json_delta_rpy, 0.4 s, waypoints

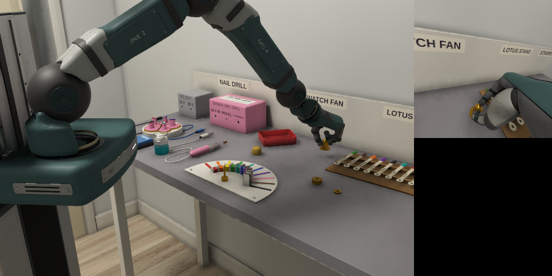R 612 440 850, -2 46 -89, 100 9 2, 4, tips 15 33 124, 16 61 125, 6 43 71. Base. Camera 458 -699 1273, -16 93 -34, 99 15 -5

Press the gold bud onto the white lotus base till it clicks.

{"arm": {"position": {"x": -0.3, "y": -0.4, "z": 9.6}, "rotation": {"roll": -0.1, "pitch": 0.0, "yaw": -0.1}, "grip": 0.00, "thumb": {"thumb_x": 1.0, "thumb_y": 11.8, "thumb_z": -3.9}, "index": {"index_x": 1.3, "index_y": -12.0, "index_z": -3.8}, "middle": {"middle_x": 0.1, "middle_y": 0.1, "middle_z": -4.6}}}
